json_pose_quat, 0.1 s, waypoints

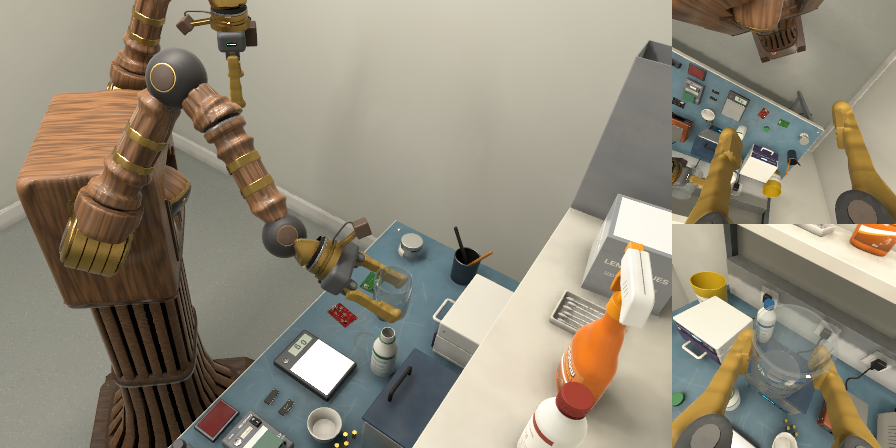R 536 -406 1200, 83 -33 -44, -37 -93 0, 60. L 299 -6 1379, 0 0 -100, 0 100 0, 100. Camera 325 -973 1910, 14 72 -68, 99 -15 4
{"right": {"position": [0.536, -0.406, 1.200], "rotation": [0.100, 0.835, -0.158, 0.518], "gripper": 0.060}, "left": {"position": [0.299, -0.006, 1.379], "rotation": [0.000, 0.001, -1.000, -0.002], "gripper": 0.100}}

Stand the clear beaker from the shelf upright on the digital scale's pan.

{"right": {"position": [0.515, -0.387, 1.160], "rotation": [0.055, 0.845, -0.085, 0.525], "gripper": 0.057}, "left": {"position": [0.299, -0.007, 1.379], "rotation": [0.000, 0.001, -1.000, -0.001]}}
